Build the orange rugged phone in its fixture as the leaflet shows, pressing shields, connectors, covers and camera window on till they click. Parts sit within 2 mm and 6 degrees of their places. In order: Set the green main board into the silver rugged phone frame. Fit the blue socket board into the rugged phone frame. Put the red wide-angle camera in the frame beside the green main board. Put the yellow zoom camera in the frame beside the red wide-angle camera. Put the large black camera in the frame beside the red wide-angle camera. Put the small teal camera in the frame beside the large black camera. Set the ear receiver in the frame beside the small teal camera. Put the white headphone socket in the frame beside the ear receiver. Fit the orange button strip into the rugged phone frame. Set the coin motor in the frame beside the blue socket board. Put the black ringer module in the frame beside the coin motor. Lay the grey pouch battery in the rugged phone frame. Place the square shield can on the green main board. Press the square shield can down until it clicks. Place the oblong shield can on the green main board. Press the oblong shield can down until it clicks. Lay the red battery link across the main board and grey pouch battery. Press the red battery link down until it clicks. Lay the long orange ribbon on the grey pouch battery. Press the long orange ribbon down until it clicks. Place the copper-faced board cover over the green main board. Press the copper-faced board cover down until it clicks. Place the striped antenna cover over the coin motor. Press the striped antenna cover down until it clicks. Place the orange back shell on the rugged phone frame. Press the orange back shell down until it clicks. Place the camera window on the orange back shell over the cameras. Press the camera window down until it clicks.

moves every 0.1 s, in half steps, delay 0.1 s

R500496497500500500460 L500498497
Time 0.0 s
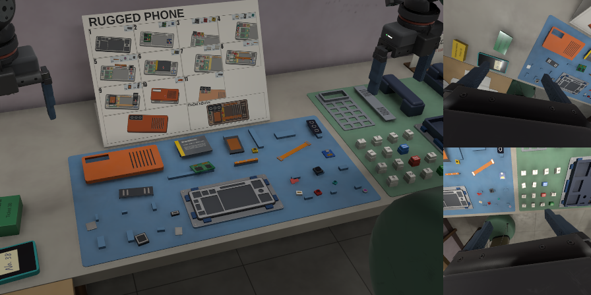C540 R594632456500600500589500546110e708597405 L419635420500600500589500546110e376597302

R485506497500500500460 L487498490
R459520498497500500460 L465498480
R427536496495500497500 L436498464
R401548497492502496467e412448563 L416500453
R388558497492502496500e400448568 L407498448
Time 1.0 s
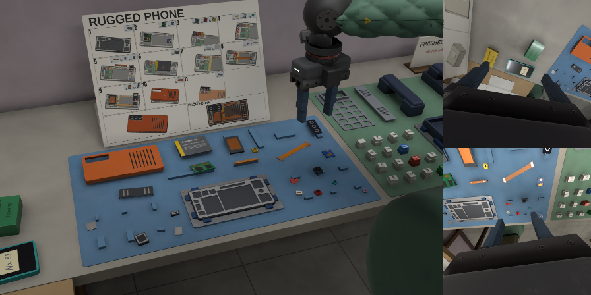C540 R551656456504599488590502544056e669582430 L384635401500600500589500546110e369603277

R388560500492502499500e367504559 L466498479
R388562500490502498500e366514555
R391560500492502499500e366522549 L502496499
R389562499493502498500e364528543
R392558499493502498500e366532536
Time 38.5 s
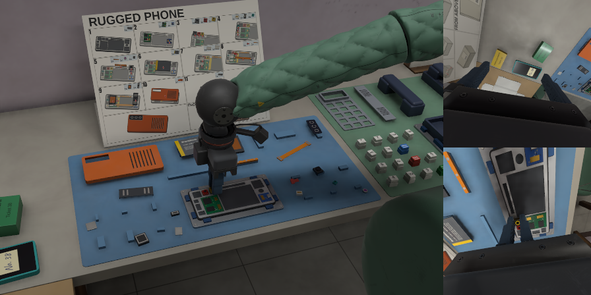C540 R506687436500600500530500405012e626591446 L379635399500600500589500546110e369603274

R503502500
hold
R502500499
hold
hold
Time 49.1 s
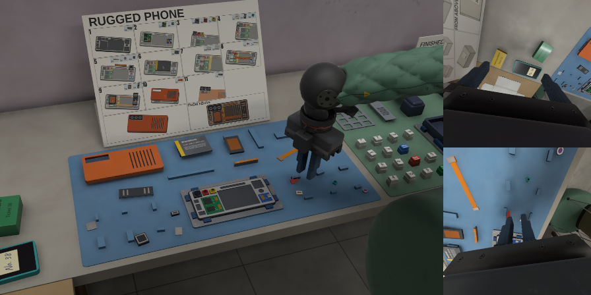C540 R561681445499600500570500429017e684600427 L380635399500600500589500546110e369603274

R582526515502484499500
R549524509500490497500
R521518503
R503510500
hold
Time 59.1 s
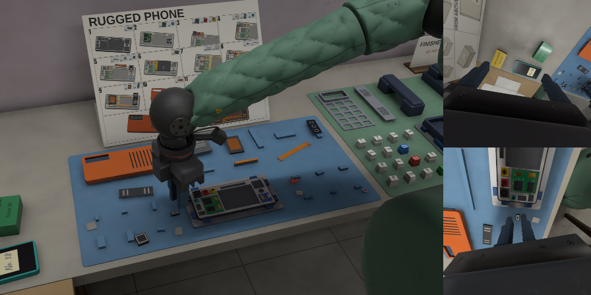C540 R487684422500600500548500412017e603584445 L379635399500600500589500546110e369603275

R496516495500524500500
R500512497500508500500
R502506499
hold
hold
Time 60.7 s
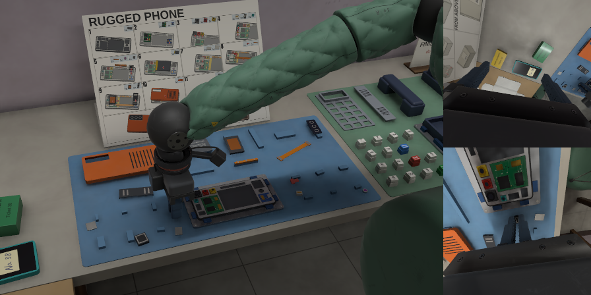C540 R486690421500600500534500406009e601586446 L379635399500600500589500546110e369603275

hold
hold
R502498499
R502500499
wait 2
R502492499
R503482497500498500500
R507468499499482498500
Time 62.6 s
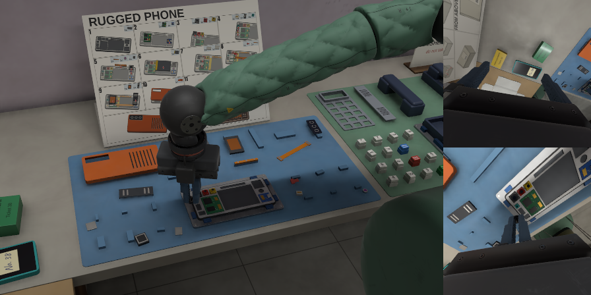C540 R496682423505600501600495502008e612590447 L379635399500600500589500546110e369603275

R514514501497456497500e494520505
R508516501499476498500e491518505
R506512501
R503506500
R503500500500500500500
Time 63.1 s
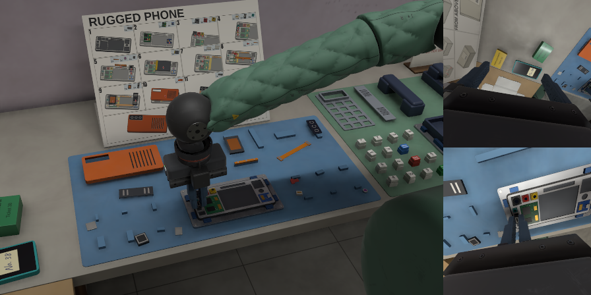C540 R498686424507600502595493530008e612592448 L379635399500600500589500546110e369603274

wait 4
R502498499
hold
R502500499
hold
R502500499
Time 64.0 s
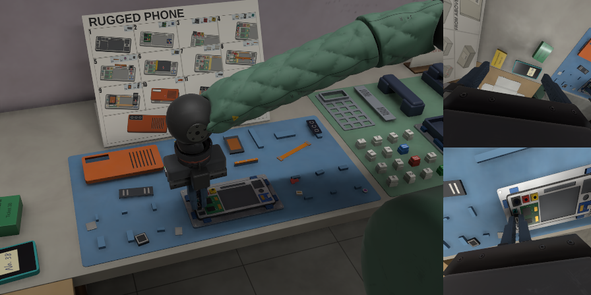C540 R498687424507600501595493530008e612592448 L379635399500600500589500546110e369603275

R502500499
R503502497
hold
R503500500
hold
hold
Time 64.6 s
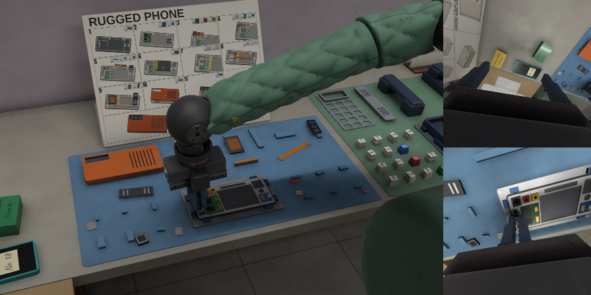C540 R498687424507600502595493530008e612593448 L379635399500600500589500546110e369603275

hold
R503498497498500501504
hold
hold
hold
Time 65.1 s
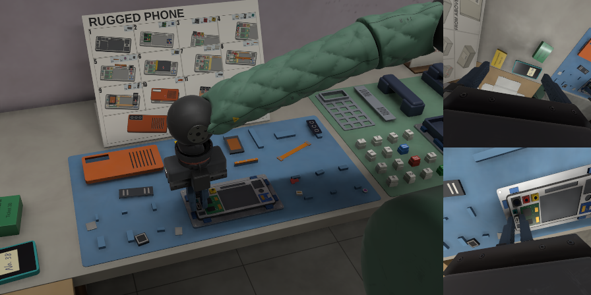C540 R498687424507600501595494530012e612593448 L379635399500600500589500546110e369603274

R502496499
R500488500
R504478502
R525472505500504500500
R549472511501508502509
R576476520500512503500e577494493
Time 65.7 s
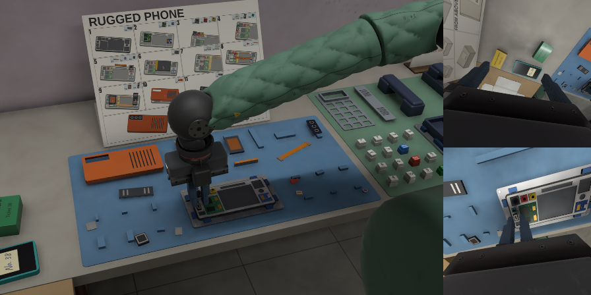C540 R501683424507600501596493529012e619591447 L379635399500600500589500546110e369603275

R596482527500516503500
R605488529501518504500
R604494528501518504500
R606498527500518503500e611520477
R604500528500518503500e605522472
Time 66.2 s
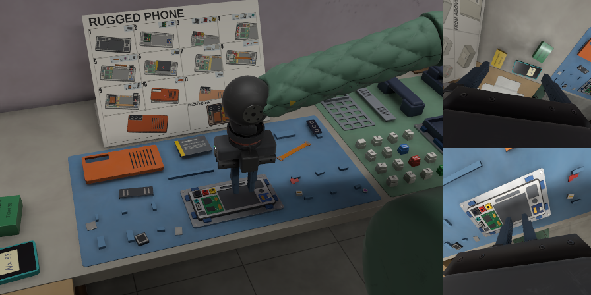C540 R526680431503600501599497514021e649593442 L380635399500600500589500546110e369603274

R602504529500516503500e606526468
R601512528500516503500e600532466
R583520522500514503500e578532471
R558524514500510503500e551526480
R531522506
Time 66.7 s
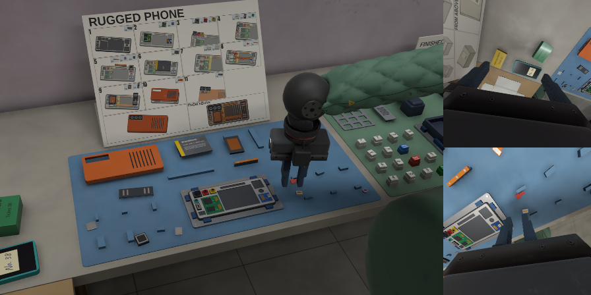C540 R550684438500600500600500500021e674600433 L380634398500600500589500546110e369603274

R510514502
R500506500
hold
hold
hold
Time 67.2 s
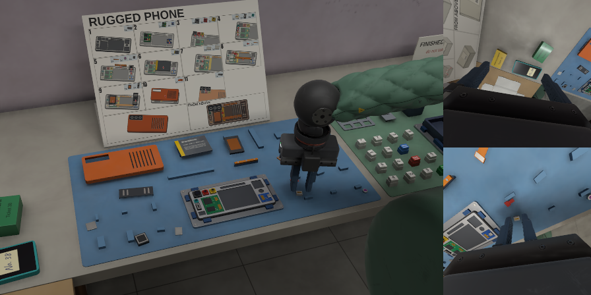C540 R552687438500600500600500499021e675601433 L380635399500600500589500546110e369603275

hold
hold
R499498498
hold
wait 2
R502506499
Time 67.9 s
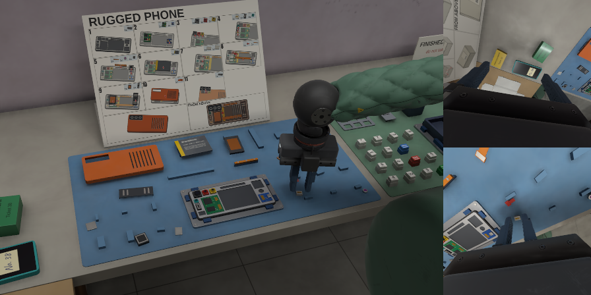C540 R552687438500600500600500499021e674601433 L379635399500600500589500546110e369603275

R502512499
R500512500
R500508500
hold
hold
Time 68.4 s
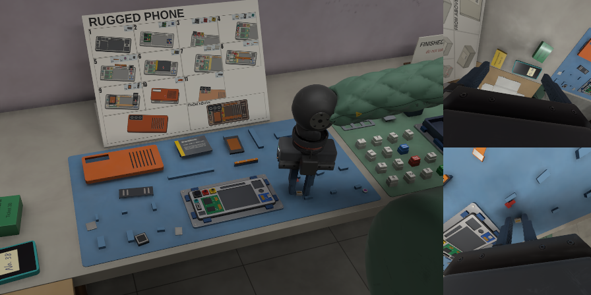C540 R551690438500600500600500499021e674602434 L379635399500600500589500546110e369603275

R503496497500500500489
hold
R502498499
hold
hold
R502500499500500500497
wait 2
R502492499
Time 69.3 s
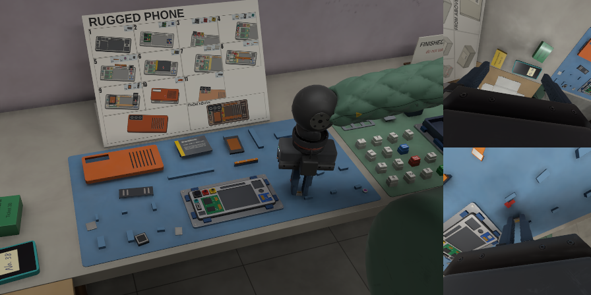C540 R551690438500600500600500499012e674602434 L379635399500600500589500546110e369603275

R497480497
R473462489502496499500
R444448479502490496500e427464527
R411456468502484493500e386456541
R389472457502480493500e358458545
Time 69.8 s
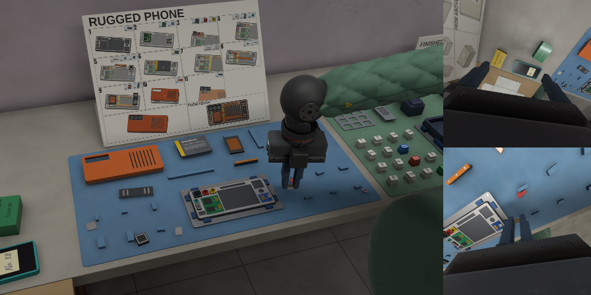C540 R541681435503600501600497506012e662595438 L380635399500600500589500546110e369603275

R377488452501478492500e340468545
R378494454501478492500e335476536
R378502454502478493500e333486528
R383506454502478493500e342496520
R404518463501482494500e365508513
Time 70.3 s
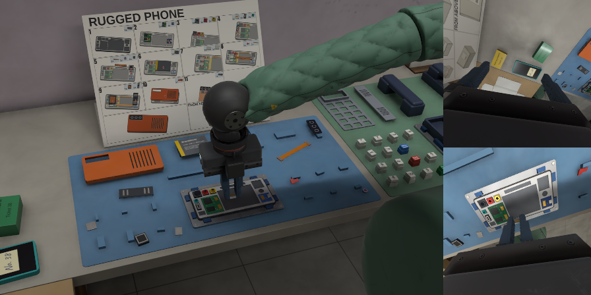C540 R508681423510599503596489525012e621588446 L379635399500600500589500546110e369603275

R435526476500488497500
R470522489
R493514495
R504506499
hold
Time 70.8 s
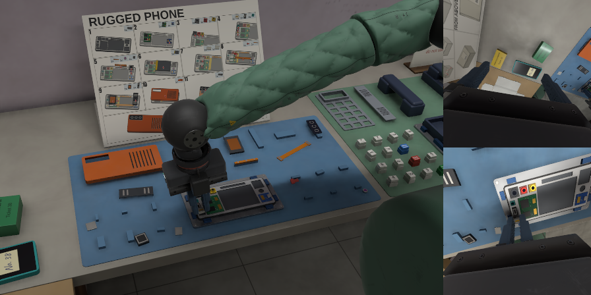C540 R499686420512599504595488530012e609590447 L380635399500600500589500546110e369603275

hold
hold
hold
hold
hold
R506496501
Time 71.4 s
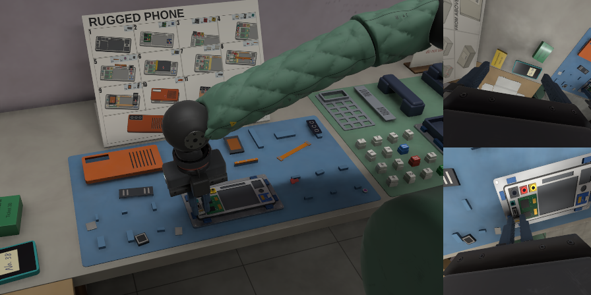C540 R499686420511599504595488530012e609591447 L379635399500600500589500546110e369603274

hold
hold
R502498499
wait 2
R502500499
hold
R502500499
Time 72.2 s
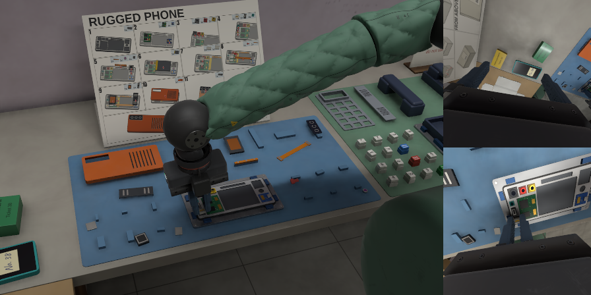C540 R500686420511599504595488530012e609591447 L379635399500600500589500546110e369603275

R503500500
hold
R503500500
R502502499
hold
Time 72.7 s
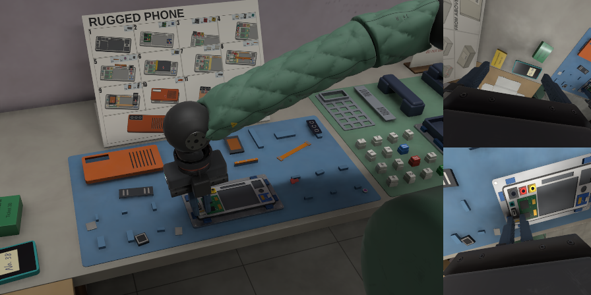C540 R500687420511599504595488530012e609591448 L379635399500600500589500546110e369603275

hold
hold
R503498500
hold
hold
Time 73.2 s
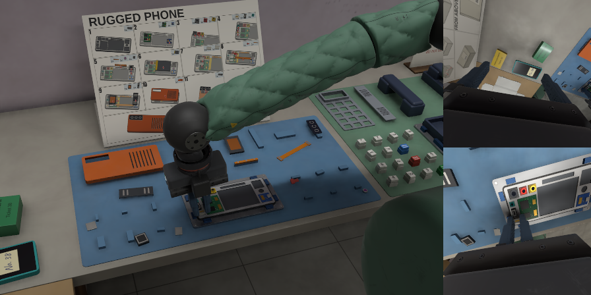C540 R500687420511599504595488530012e609591448 L379635399500600500589500546110e369603275

R504500499
hold
hold
R502498499
hold
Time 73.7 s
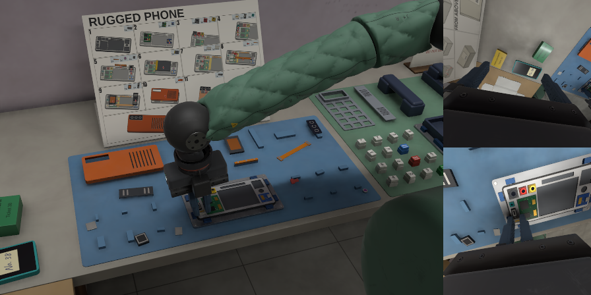C540 R500687420511599504595488530012e610591448 L379635399500600500589500546110e369603275

hold
hold
R502498499500500500504
hold
hold
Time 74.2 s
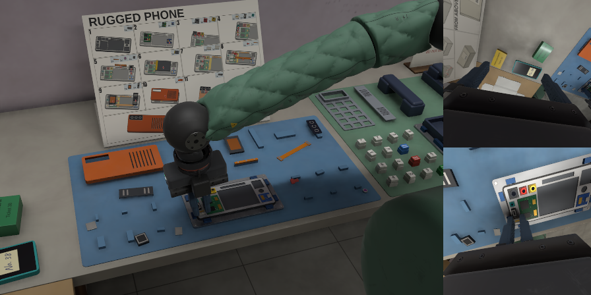C540 R499687420511599504595488530016e609591448 L379635399500600500589500546110e369603275

hold
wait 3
R503496500500500500493
hold
hold
hold
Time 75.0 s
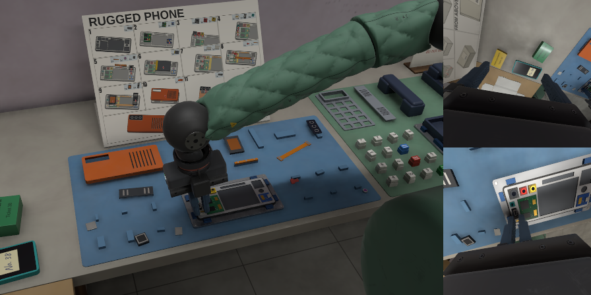C540 R499687420511599504595488530009e609591448 L379635398500600500589500546110e369603274

hold
R503500500
hold
hold
R503498500500500500507
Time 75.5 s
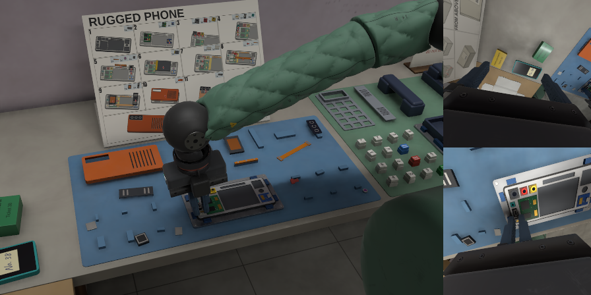C540 R499687420511599504595488530009e609591448 L379635399500600500589500546110e369603275

hold
hold
hold
hold
hold
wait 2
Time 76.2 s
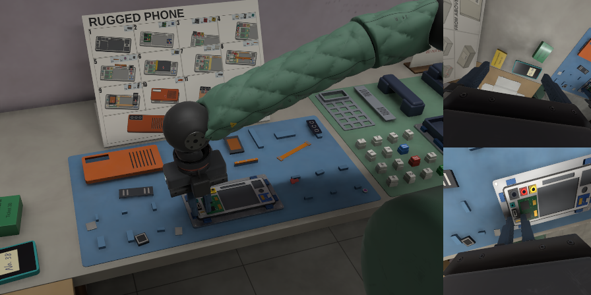C540 R499687421511599504595488530016e609591448 L379635399500600500589500546110e369603275

hold
hold
R503498497500500500494
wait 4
R503498500500500500506
hold
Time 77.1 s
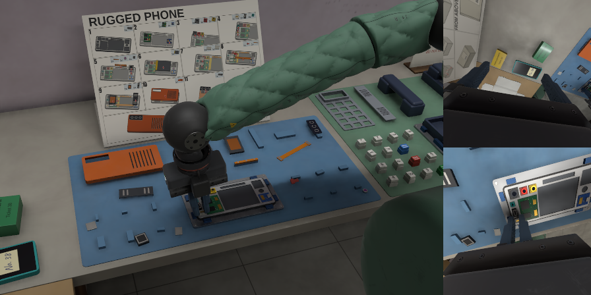C540 R499687420512599504595488530010e609591448 L379635399500600500589500546110e369603275

hold
hold
hold
hold
R502496499500500500494
hold
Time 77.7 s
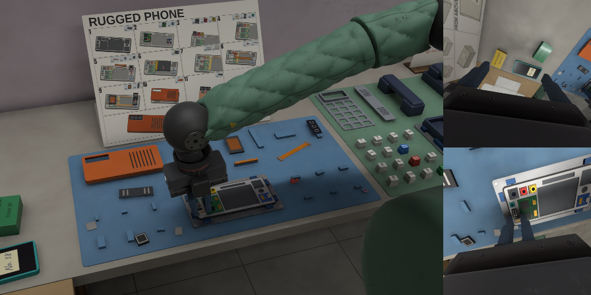C540 R499687420512599504595488530011e609591448 L379635399500600500589500546110e369603275

hold
hold
hold
R502498499500500500506
hold
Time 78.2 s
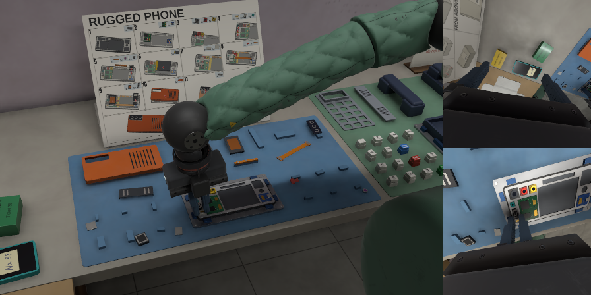C540 R499687420512599504595488530015e609591448 L379635399500600500589500546110e369603275

hold
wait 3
R502488499
R503478503501502502500
R511472517503518503500
R524474535504540505497e531492497
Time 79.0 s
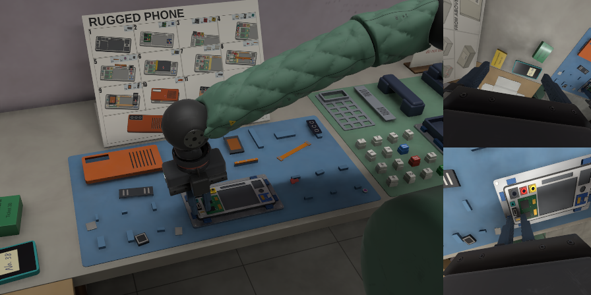C540 R499685421511599504595488529016e611590447 L379635399500600500589500546110e369603275

R536480556504562507500e550496497
R546484571505578509500e563500497
R551490577505586509500e564504496
R551496577505586509500e559508495
R548498577504588507500e554514496
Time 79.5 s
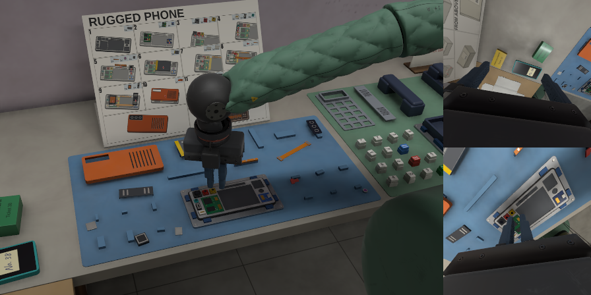C540 R510681437507600502594494467013e629588445 L380635399500600500589500546110e369603274

R547498575502586506500e549512496
R548502577501586507500e550514495
R549506574501584507500e543516495
R540512560499568506500e530518498
R527514542501546504500
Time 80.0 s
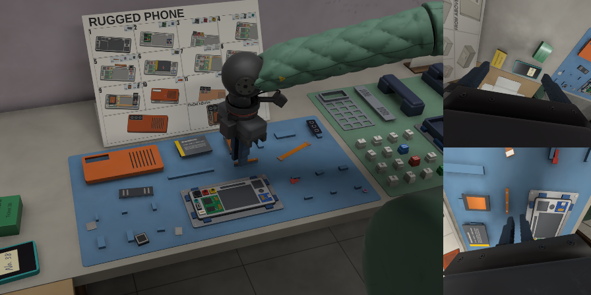C540 R522682457501600500545499411013e643591443 L379635399500600500589500546110e369603274

R514516520501524502500
R505512506
R502506499
hold
hold
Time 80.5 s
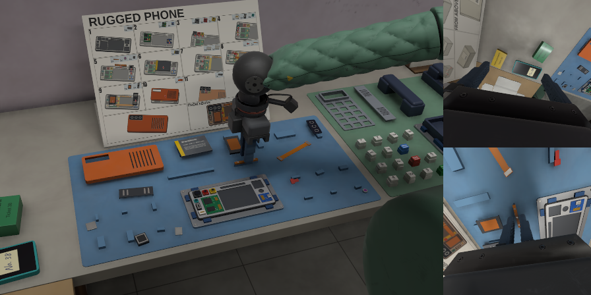C540 R524686461500600500530500405013e644592443 L379635399500600500589500546110e369603274

hold
R502504499
R503510500
R503510500
R503506500
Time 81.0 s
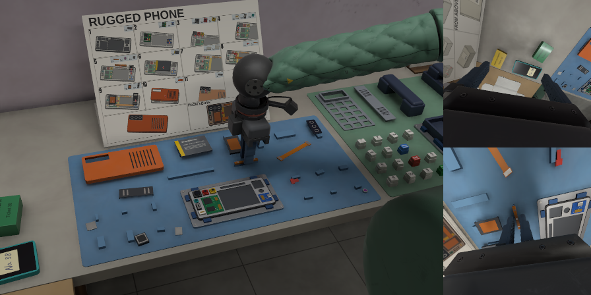C540 R524688461500600500531500405013e644593443 L379635399500600500589500546110e369603274

hold
hold
R502498499500500500493
hold
hold
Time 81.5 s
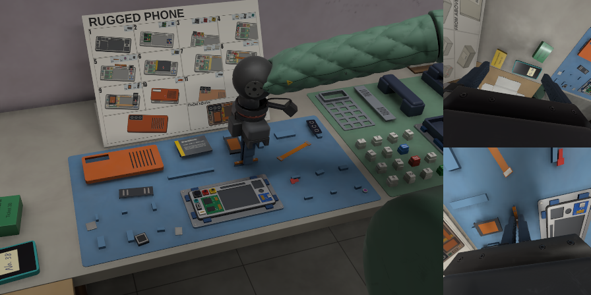C540 R524688461500600500531500405005e644593444 L379635399500600500589500546110e369603274

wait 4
R502500499
hold
hold
R502490499
R502480496
R494466477
R484462453
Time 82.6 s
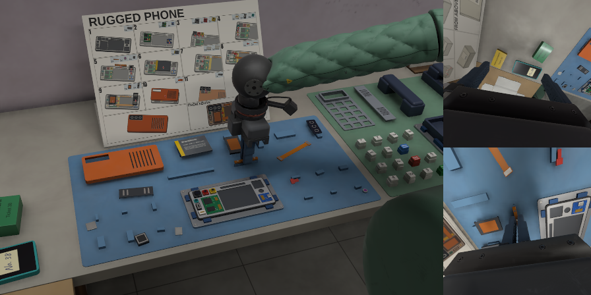C540 R524686460500600500531500405005e644592443 L379635399500600500589500546110e369603274

R474470425e466478503
R468488412e458486506
R471510422e455496509
R482524447
R493522472
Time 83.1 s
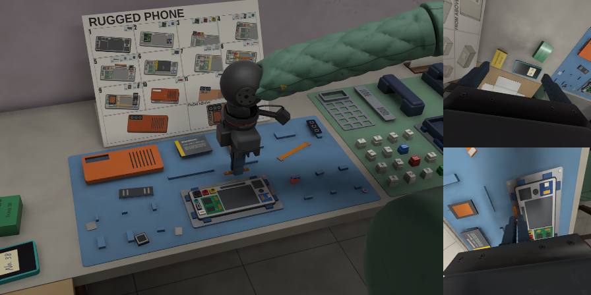C540 R517683442500600500531500405005e636588444 L379635398500600500589500546110e369603275

R499516490
hold
hold
hold
R503500500
